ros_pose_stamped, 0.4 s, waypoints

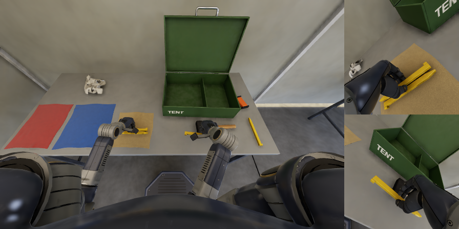R 363 -171 103, 0 0 -100, 100 2 0, 9, tips 16 33 124, 21 57 125, 4 56 125, -12 53 122, -28 53 109. L 427 257 29, 0 0 -100, -100 6 0, 9, tips 14 -33 124, 21 -57 126, 3 -57 125, -13 -55 122, -27 -52 109. Base. Head 0 57. Camera 102 1 704, 54 0 -84, 0 -100 0
right_pose: {position: {x: 0.3628, y: -0.1714, z: 0.1035}, orientation: {x: 0.701, y: 0.714, z: -0.001, w: 0.002}}
right_gripper: {position: 0.0087}
right_thumb: {thumb_x: 0.0156, thumb_y: 0.0327, thumb_z: 0.1243}
right_index: {index_x: 0.0208, index_y: 0.0571, index_z: 0.1250}
right_middle: {middle_x: 0.0043, middle_y: 0.0556, middle_z: 0.1249}
right_ring: {ring_x: -0.0121, ring_y: 0.0533, ring_z: 0.1216}
right_little: {little_x: -0.0277, little_y: 0.0531, little_z: 0.1093}
left_pose: {position: {x: 0.4265, y: 0.2570, z: 0.0287}, orientation: {x: 0.685, y: -0.729, z: -0.001, w: 0.001}}
left_gripper: {position: 0.0087}
left_thumb: {thumb_x: 0.0144, thumb_y: -0.0330, thumb_z: 0.1243}
left_index: {index_x: 0.0206, index_y: -0.0569, index_z: 0.1258}
left_middle: {middle_x: 0.0034, middle_y: -0.0566, middle_z: 0.1253}
left_ring: {ring_x: -0.0125, ring_y: -0.0552, ring_z: 0.1220}
left_little: {little_x: -0.0274, little_y: -0.0524, little_z: 0.1093}
base: {forward: 0.0000, left: 0.0000, turn_left: 0.000}
head: {pan: 0.000, tilt: 0.996}

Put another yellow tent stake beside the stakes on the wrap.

right_pose: {position: {x: 0.3627, y: -0.1714, z: 0.1038}, orientation: {x: 0.701, y: 0.714, z: -0.001, w: 0.002}}
right_gripper: {position: 0.0000}
right_thumb: {thumb_x: 0.0147, thumb_y: 0.0521, thumb_z: 0.1172}
right_index: {index_x: 0.0199, index_y: 0.0458, index_z: 0.1211}
right_middle: {middle_x: 0.0041, middle_y: 0.0501, middle_z: 0.1225}
right_ring: {ring_x: -0.0120, ring_y: 0.0507, ring_z: 0.1205}
right_little: {little_x: -0.0276, little_y: 0.0539, little_z: 0.1093}
left_pose: {position: {x: 0.4265, y: 0.2571, z: 0.0287}, orientation: {x: 0.685, y: -0.729, z: -0.001, w: 0.001}}
left_gripper: {position: 0.0154}
left_thumb: {thumb_x: 0.0144, thumb_y: -0.0289, thumb_z: 0.1247}
left_index: {index_x: 0.0207, index_y: -0.0611, index_z: 0.1261}
left_middle: {middle_x: 0.0032, middle_y: -0.0610, middle_z: 0.1255}
left_ring: {ring_x: -0.0127, ring_y: -0.0591, ring_z: 0.1221}
left_little: {little_x: -0.0274, little_y: -0.0566, little_z: 0.1093}
base: {forward: -0.0002, left: -0.0001, turn_left: 0.000}
head: {pan: 0.003, tilt: 0.994}
